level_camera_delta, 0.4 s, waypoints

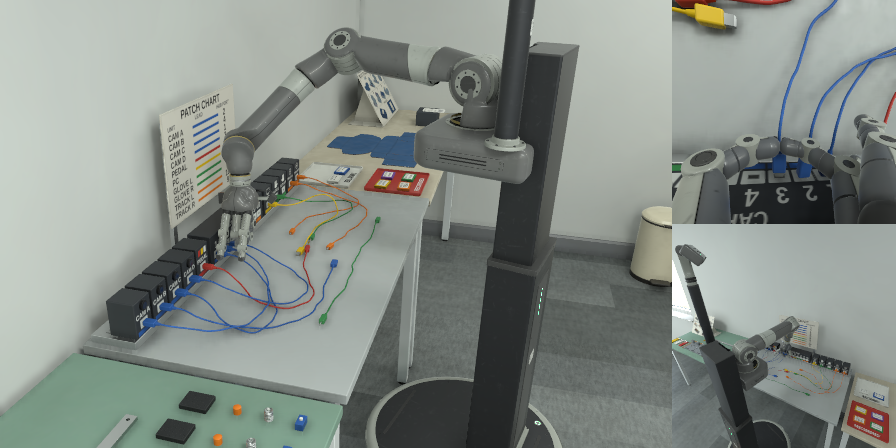R -256 770 1621, 2 98 -18, -20 -17 -96, 0, tips 0 -17 158, 30 99 175, 0 4 160, -30 103 173. Base. Camera 820, 0 40 92, 100 -1 0

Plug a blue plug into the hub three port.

R494497499514501513500t500504498i500500500m500492495r500506496 B500500500
